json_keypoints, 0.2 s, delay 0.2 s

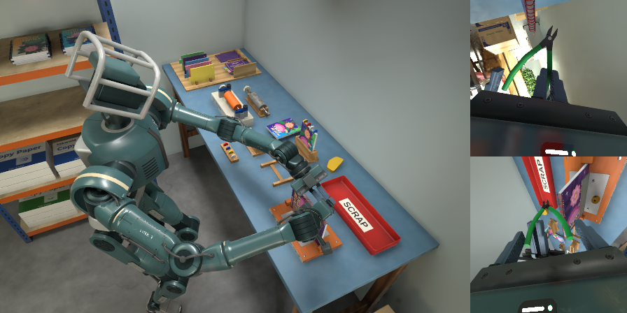R 678 -133 1082, 34 70 -63, -60 -35 -72, 92. L 707 -97 1077, 69 -56 -47, 72 46 51, 8. Base. Camera 493 -739 1898, -9 70 -71, 99 13 0
{"right": {"points": [636.7, -217.1, 1156.7, 711.6, -113.5, 1121.8, 643.7, -152.4, 1041.3]}, "left": {"points": [624.5, -30.4, 1132.9, 717.2, -90.6, 1084.2, 697.1, -103.5, 1069.9]}, "base": [0.0, 0.0, 0.000]}

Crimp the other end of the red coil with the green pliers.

{"right": {"points": [635.4, -217.6, 1156.3, 710.5, -114.0, 1122.0, 643.0, -152.7, 1041.0]}, "left": {"points": [623.9, -32.4, 1133.2, 713.8, -94.3, 1082.5, 699.4, -103.6, 1072.2]}, "base": [0.2, 0.1, 0.000]}
